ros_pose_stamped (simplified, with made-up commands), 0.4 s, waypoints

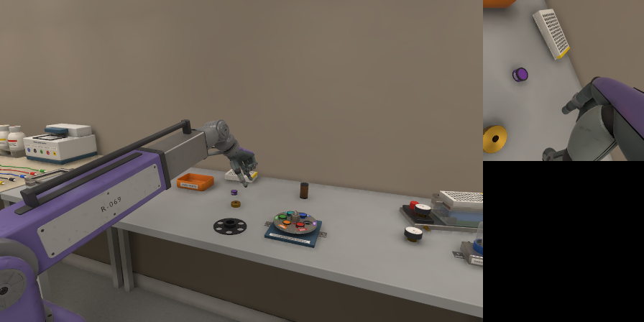R 781 -132 87, 4 -43 -90, 99 11 -1, 32, tips 15 12 122, 15 83 123, 6 36 86, -9 31 78, -19 33 70. Base. Camera -132 -501 431, 88 38 -27, 40 -92 0
pose: {position: {x: 0.7805, y: -0.1319, z: 0.0867}, orientation: {x: 0.650, y: 0.727, z: -0.149, w: 0.161}}
gripper: {position: 0.0319}
thumb: {thumb_x: 0.0148, thumb_y: 0.0123, thumb_z: 0.1220}
index: {index_x: 0.0152, index_y: 0.0826, index_z: 0.1230}
middle: {middle_x: 0.0058, middle_y: 0.0359, middle_z: 0.0861}
ring: {ring_x: -0.0089, ring_y: 0.0313, ring_z: 0.0783}
little: {little_x: -0.0186, little_y: 0.0326, little_z: 0.0701}
base: {forward: 0.0000, left: 0.0000, turn_left: 0.000}

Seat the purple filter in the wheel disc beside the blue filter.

pose: {position: {x: 0.8328, y: -0.0574, z: 0.0651}, orientation: {x: 0.562, y: 0.799, z: -0.122, w: 0.173}}
gripper: {position: 0.0321}
thumb: {thumb_x: 0.0148, thumb_y: 0.0122, thumb_z: 0.1220}
index: {index_x: 0.0147, index_y: 0.0821, index_z: 0.1234}
middle: {middle_x: 0.0058, middle_y: 0.0360, middle_z: 0.0863}
ring: {ring_x: -0.0090, ring_y: 0.0310, ring_z: 0.0781}
little: {little_x: -0.0182, little_y: 0.0328, little_z: 0.0705}
base: {forward: 0.0000, left: 0.0002, turn_left: 0.000}
